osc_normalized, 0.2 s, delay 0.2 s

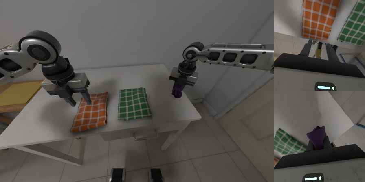R 475 -216 242, 0 0 -100, -47 -88 0, 21. L 347 223 303, 0 0 -100, 16 -99 0, 49. Base. Head 0 45. Camera 121 1 591, 71 0 -71, 0 -100 0

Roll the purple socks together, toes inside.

[0.000, 0.000, 0.000, 0.000, 0.000, 0.000, 0.66, 0.000, 0.000, 0.000, 0.000, 0.000, 0.000, 0.11, -0.054, 0.000, -0.027, 0.000, 0.000]
